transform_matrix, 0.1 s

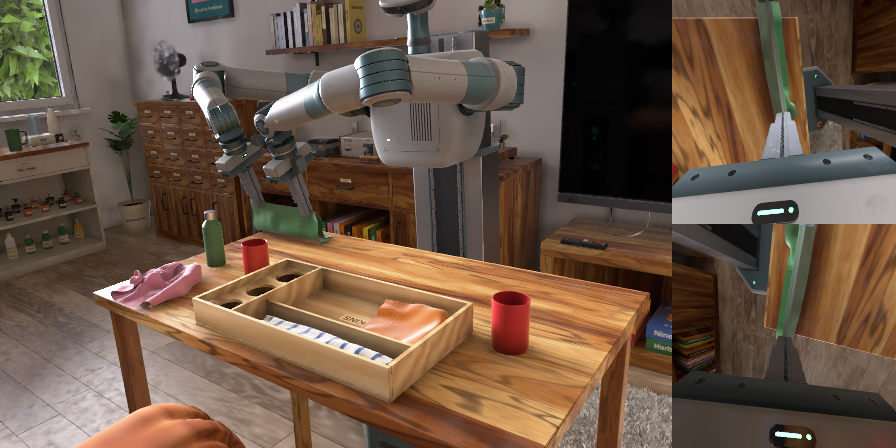R 399 -366 90, -35 0 -94, 94 0 -35, 2. L 402 -180 90, -34 0 -94, -94 0 34, 2. Base. Camera 1425 802 460, -73 -63 -28, -64 77 -6
right matrix: -0.001 0.936 -0.351 0.399 1.000 0.000 -0.002 -0.366 -0.001 -0.351 -0.936 0.090; gripper: 0.002
left matrix: -0.001 -0.939 -0.344 0.402 -1.000 0.002 -0.001 -0.180 0.001 0.344 -0.939 0.090; gripper: 0.002
base: 0.000 0.000 0.000

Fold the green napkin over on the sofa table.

right matrix: -0.001 0.920 -0.393 0.428 1.000 0.001 -0.001 -0.365 -0.001 -0.393 -0.920 0.068
left matrix: -0.001 -0.919 -0.394 0.432 -1.000 0.002 0.000 -0.180 0.001 0.394 -0.919 0.068; gripper: 0.000
